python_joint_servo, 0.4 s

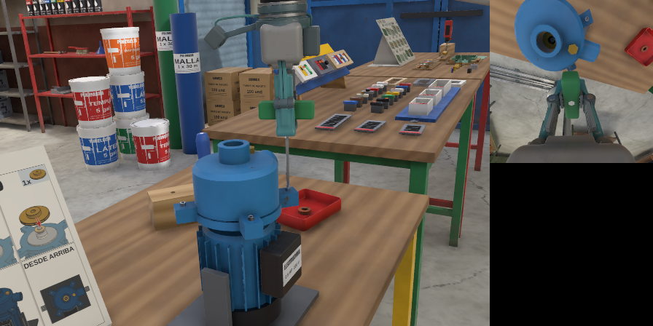R joints -9 103 143 143 -1 -104 169, 765 113 301, -1 -2 -100, 34 -94 2, 20. Torso joints 613. Base. Camera 490 680 451, 50 -81 -31, -86 -51 -5
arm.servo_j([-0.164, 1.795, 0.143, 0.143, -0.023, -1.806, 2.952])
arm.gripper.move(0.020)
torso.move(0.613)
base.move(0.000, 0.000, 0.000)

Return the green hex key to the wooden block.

arm.servo_j([-0.164, 1.815, 0.144, 0.144, -0.024, -1.827, 2.958])
arm.gripper.move(0.012)
